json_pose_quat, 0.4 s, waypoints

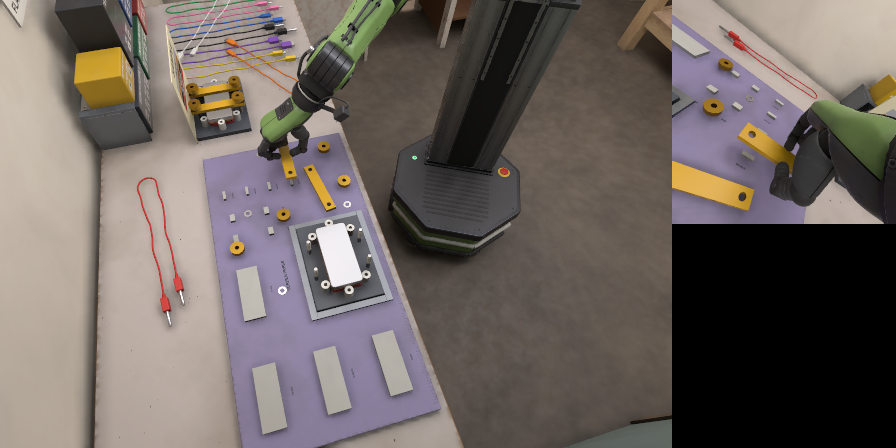R 547 -501 53, 0 0 -100, 47 -88 0, 9, tips 18 30 106, 18 63 108, 7 44 63, -10 43 56. Base. Camera 1078 -281 728, -50 -10 -86, -21 98 1
{"arm": {"position": [0.547, -0.501, 0.053], "rotation": [0.002, 0.970, 0.244, -0.002], "gripper": 0.009, "thumb": [0.018, 0.030, 0.106], "index": [0.018, 0.063, 0.108], "middle": [0.007, 0.044, 0.063], "ring": [-0.010, 0.043, 0.056]}, "base": [0.000, 0.000, 0.000]}

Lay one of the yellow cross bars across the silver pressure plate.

{"arm": {"position": [0.547, -0.501, 0.076], "rotation": [0.005, 0.973, 0.231, -0.004], "gripper": 0.000, "thumb": [0.018, 0.035, 0.104], "index": [0.019, 0.056, 0.105], "middle": [0.007, 0.045, 0.063]}}
